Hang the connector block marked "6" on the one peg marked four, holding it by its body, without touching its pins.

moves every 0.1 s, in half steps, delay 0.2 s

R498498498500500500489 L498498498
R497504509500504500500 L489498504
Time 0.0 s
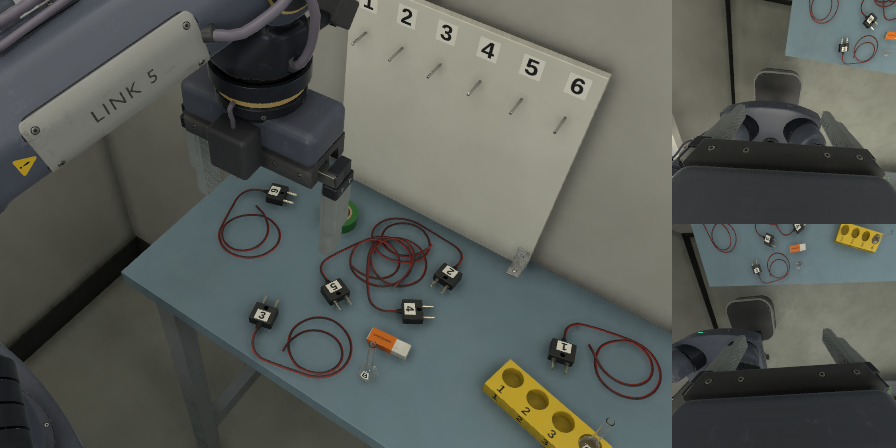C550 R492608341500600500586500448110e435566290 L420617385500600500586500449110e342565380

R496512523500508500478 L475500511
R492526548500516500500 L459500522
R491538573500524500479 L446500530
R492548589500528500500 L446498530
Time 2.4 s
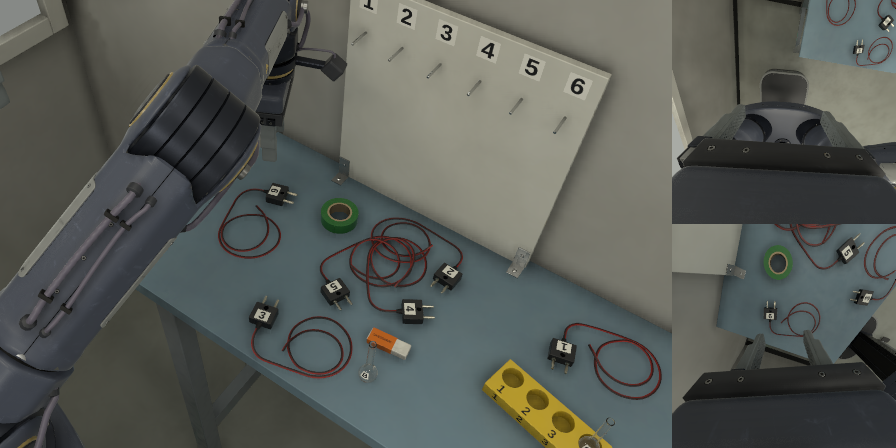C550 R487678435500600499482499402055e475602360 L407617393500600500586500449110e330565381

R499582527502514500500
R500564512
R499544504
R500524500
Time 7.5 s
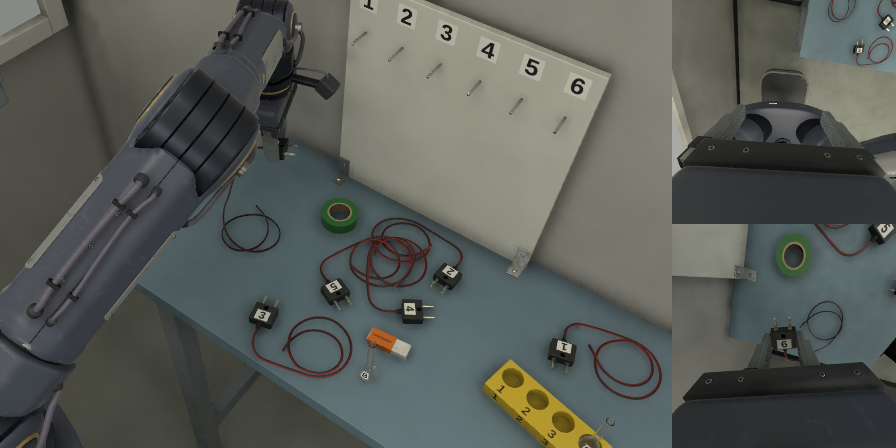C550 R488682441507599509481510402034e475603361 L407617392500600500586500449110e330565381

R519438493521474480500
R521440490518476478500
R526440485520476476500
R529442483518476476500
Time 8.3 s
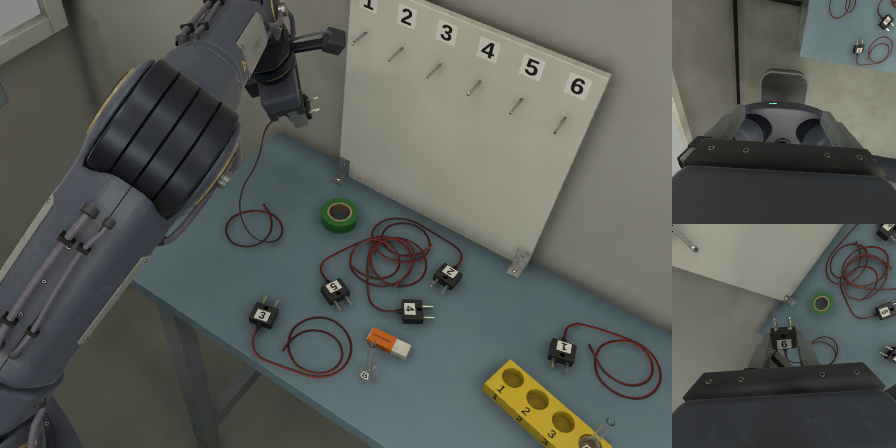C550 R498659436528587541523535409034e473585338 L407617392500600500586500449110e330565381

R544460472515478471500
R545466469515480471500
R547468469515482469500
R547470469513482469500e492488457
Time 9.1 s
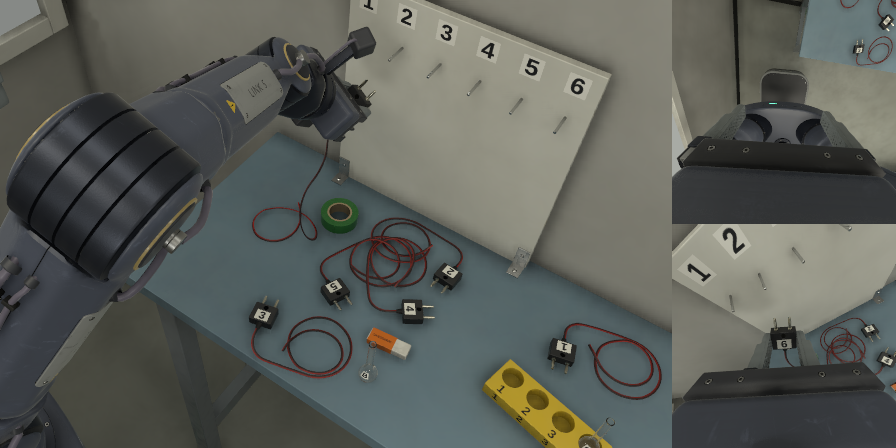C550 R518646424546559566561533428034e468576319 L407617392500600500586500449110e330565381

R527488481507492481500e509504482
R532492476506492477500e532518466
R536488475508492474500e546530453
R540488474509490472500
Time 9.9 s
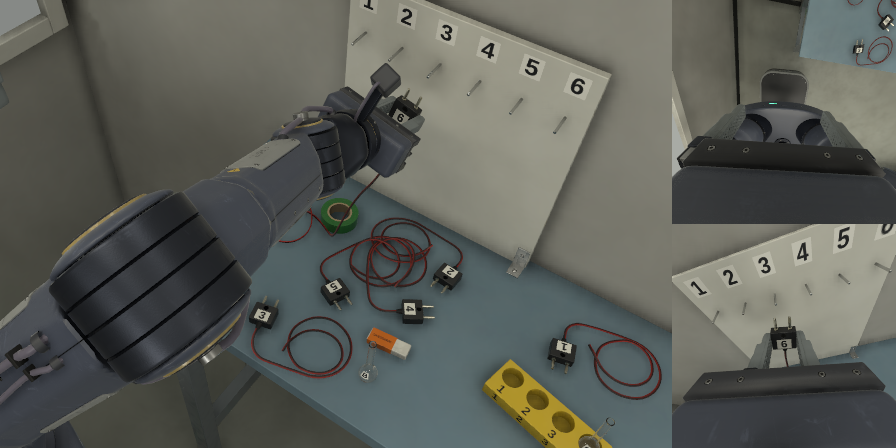C550 R534642415553533578579513440034e481587303 L407617392500600500586500449110e330565381

R553488480511496470500e583648428
R549490491508498476500e561630454
R536494508e539586489
R520498521501500494500e524550512
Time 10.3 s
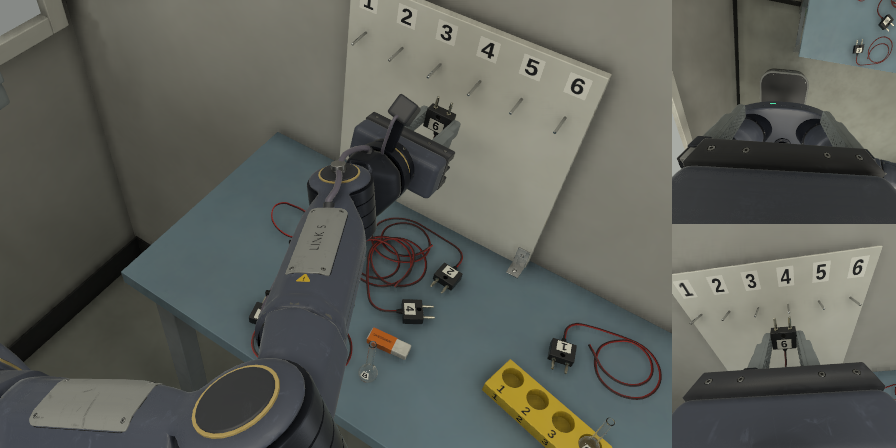C550 R546641411556516581583499444034e497613289 L407617392500600500586500449110e330565381

R510498523e515528518
R507498515e511518514
Re505508507
hold
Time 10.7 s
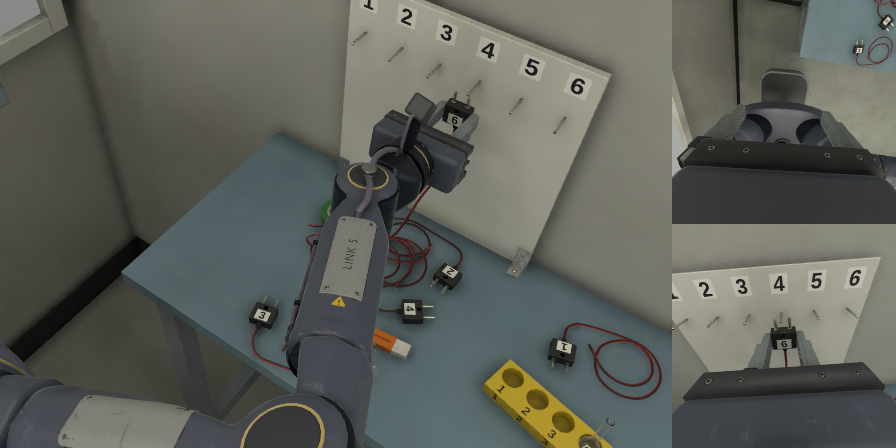C550 R549641415556515581582498443034e501620291 L407617392500600500586500449110e330565381

hold
hold
hold
R496498501
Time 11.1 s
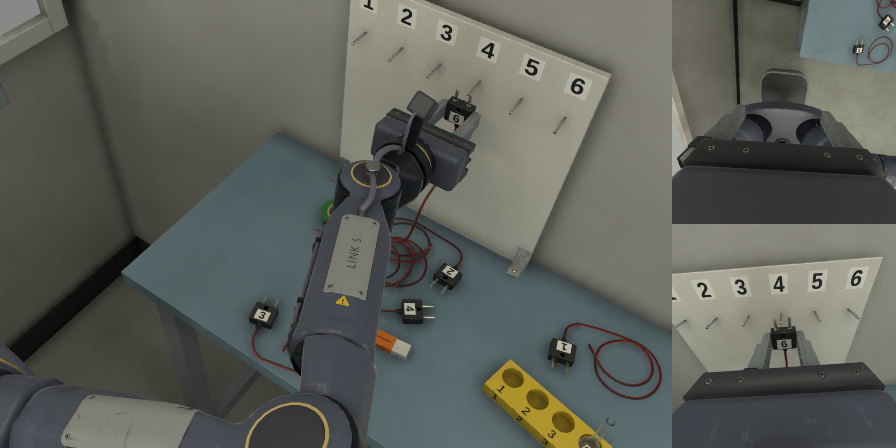C550 R549641415556515581583498444034e501620291 L407617392500600500586500449110e330565381

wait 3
R497496505
R497494509e504508509
R501494516e506512513
R507496517e509516517
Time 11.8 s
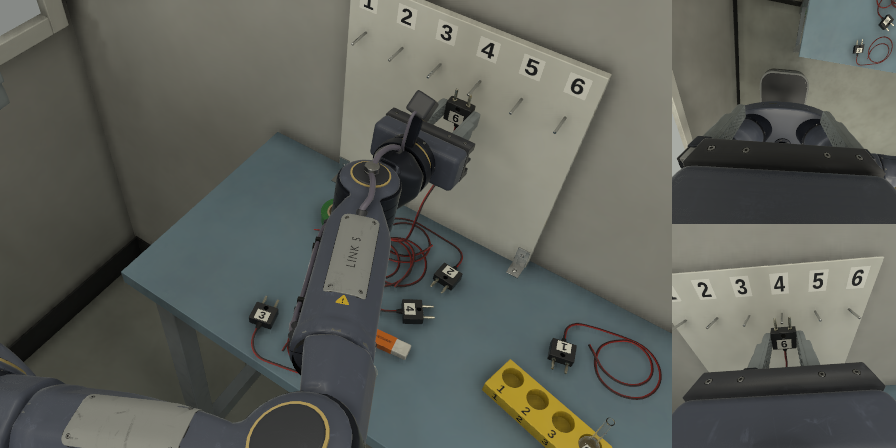C550 R549641416556515581583498444034e501621292 L407617392500600500586500449110e330565381

R507496515e509514515
R504498509e506514509
R501498506e505514507
R501498506e505514507
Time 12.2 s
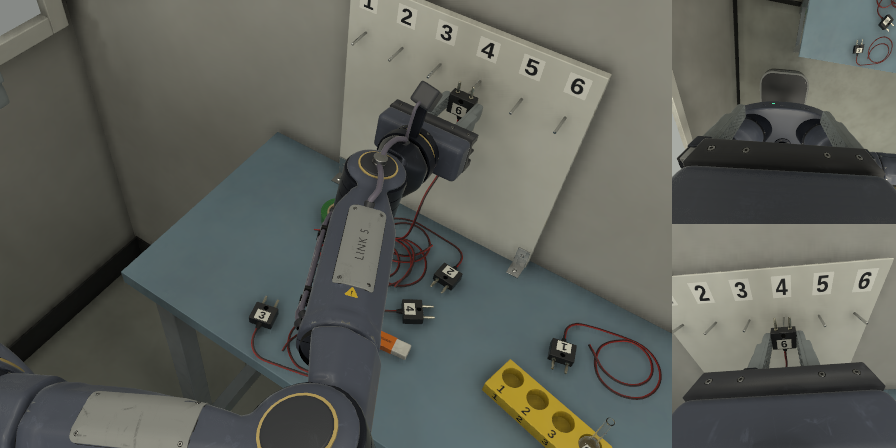C550 R550640419556515581583498444034e503623295 L407617392500600500586500449110e330565381

R504496509
R506498511
R509498517
R509498519
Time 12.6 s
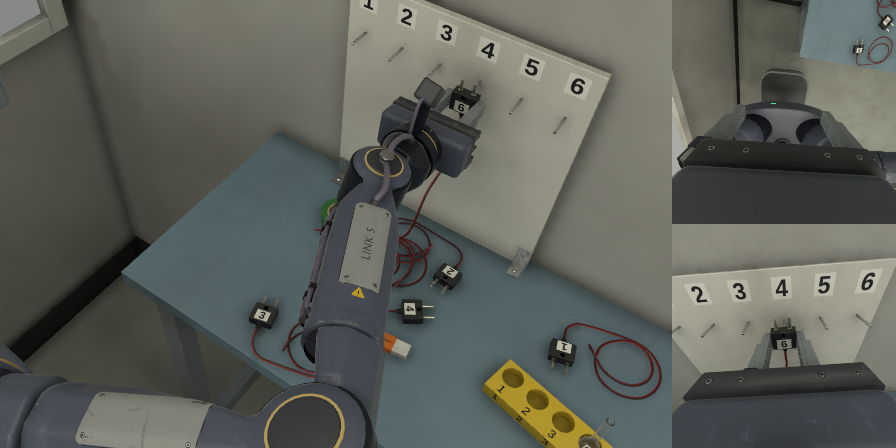C550 R552640421556515581583498444034e504625297 L407617392500600500586500449110e330565381

R509496519
R506498513
R504498509
R503498506
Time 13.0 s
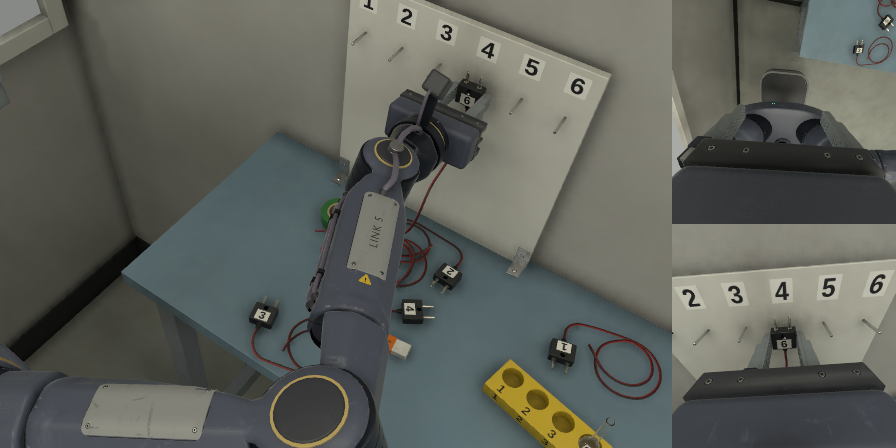C550 R554640425556515581583498444034e504626301 L407617392500600500586500449110e330565381

hold
hold
hold
R496496501500500500531
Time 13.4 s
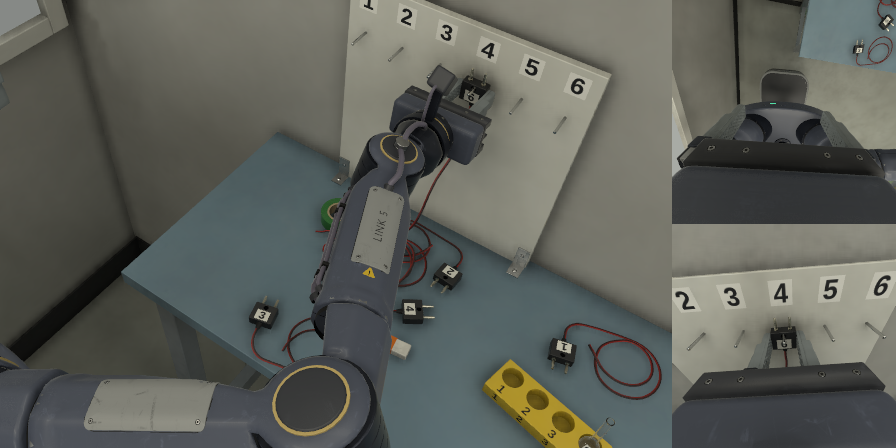C550 R555640426556515581583498444034e504626302 L407617392500600500586500449110e330565381

hold
hold
hold
hold
hold
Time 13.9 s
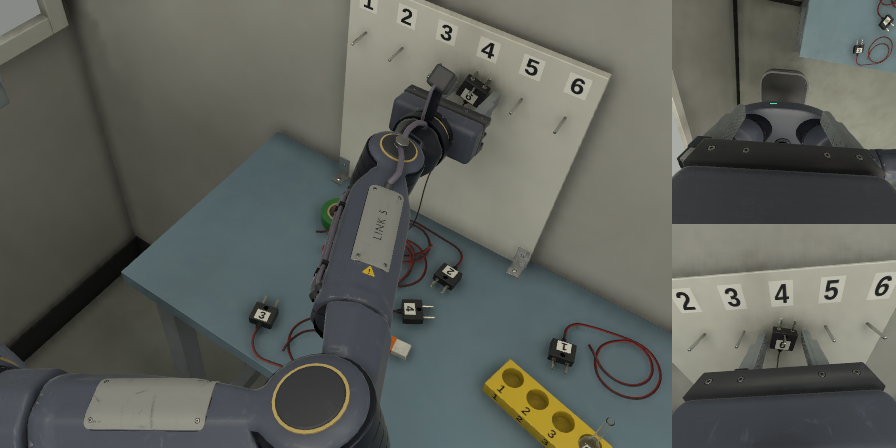C550 R555640426556515581583498444064e504625302 L407617392500600500586500449110e330565381

R492498491
R484498480
R473498462
R461498444
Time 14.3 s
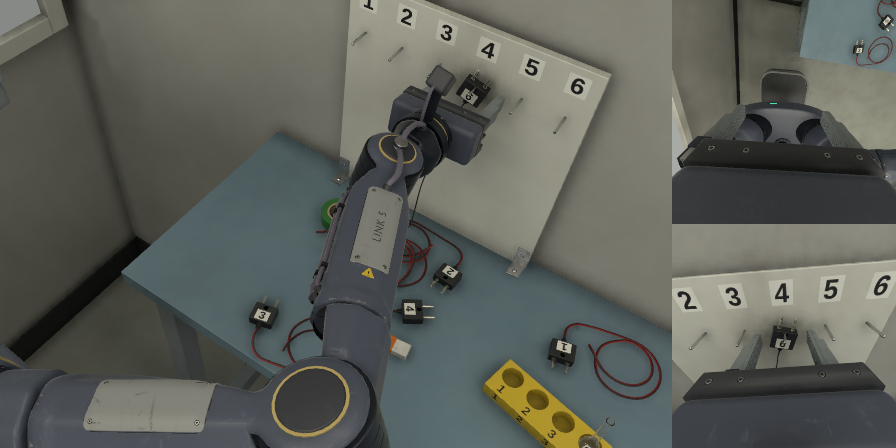C550 R554640424556515581583498444065e504626300 L407617392500600500586500449110e330565381

R453496431500500500511
R446498424e481512420
R448498428500500500521e482524424
R456498437e482522434
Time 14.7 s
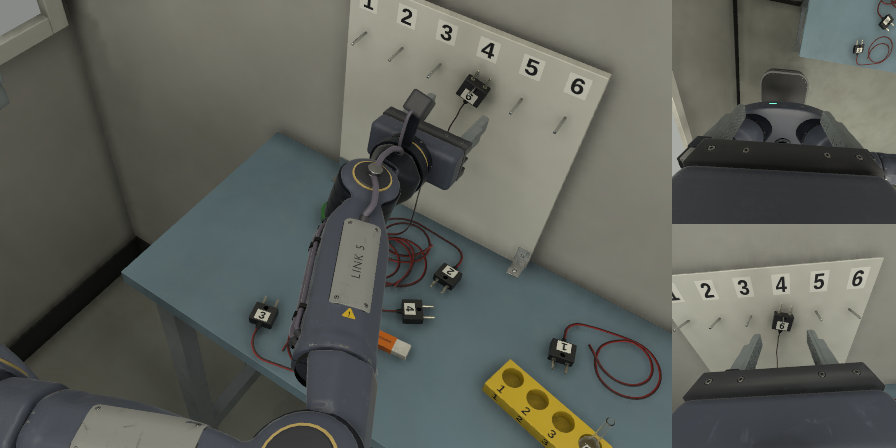C550 R545640411556515581583498444065e501626286 L407617392500600500586500449110e330565381

R467496453500500500528e481504453
R476498470e486500470
R487498484e493502483
R493498495e497498496
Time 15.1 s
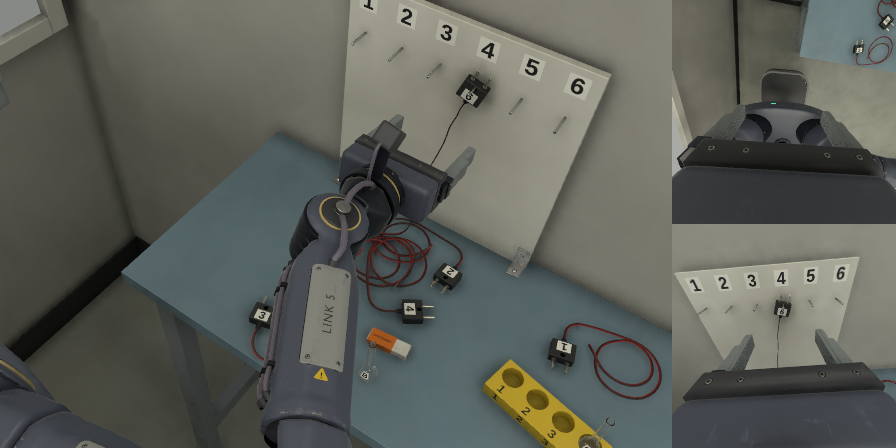C550 R538640401556516581582499443093e498628275 L407617392500600500586500449110e330565381

hold
hold
hold
hold
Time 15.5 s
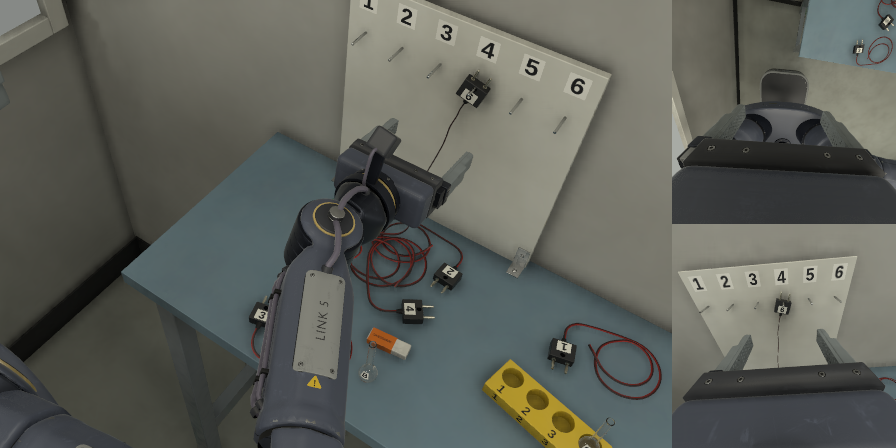C550 R538640400556516581582499443093e497628275 L407617392500600500586500449110e330565381

hold
hold
hold
hold
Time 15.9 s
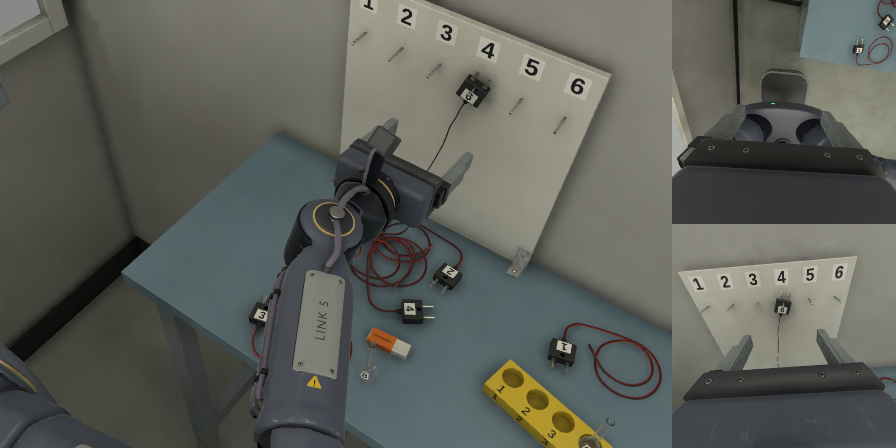C550 R538640400556516581582499443093e497628275 L407617392500600500586500449110e330565381

hold
hold
hold
hold
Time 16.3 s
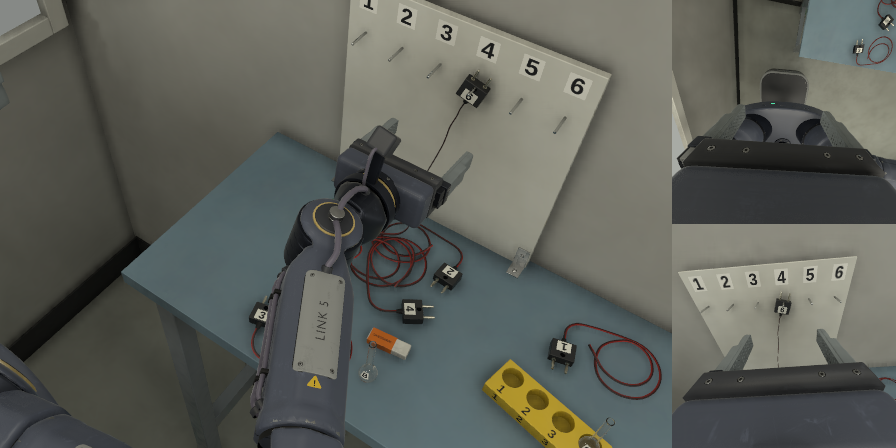C550 R538640400556516581582499443093e497628275 L407617392500600500586500449110e330565381

done
